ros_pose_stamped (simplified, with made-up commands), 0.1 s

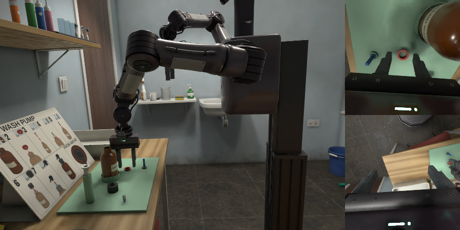R 382 -186 363, 0 0 -100, 0 100 0, 110. L 519 125 37, 0 1 -100, 98 21 0, 45. Base. Camera 165 951 415, 18 -96 -21, -98 -18 -5
right_pose: {position: {x: 0.3819, y: -0.1864, z: 0.3625}, orientation: {x: 0.000, y: -1.000, z: 0.000, w: 0.001}}
right_gripper: {position: 0.1100}
left_pose: {position: {x: 0.5193, y: 0.1251, z: 0.0369}, orientation: {x: -0.629, y: -0.777, z: -0.001, w: 0.004}}
left_gripper: {position: 0.0451}
base: {forward: 0.0000, left: 0.0000, turn_left: 0.000}

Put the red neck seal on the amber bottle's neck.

right_pose: {position: {x: 0.3819, y: -0.1865, z: 0.3625}, orientation: {x: 0.000, y: -1.000, z: 0.000, w: 0.001}}
left_pose: {position: {x: 0.5198, y: 0.1254, z: 0.0281}, orientation: {x: -0.629, y: -0.777, z: -0.001, w: 0.003}}
base: {forward: 0.0000, left: -0.0001, turn_left: 0.000}
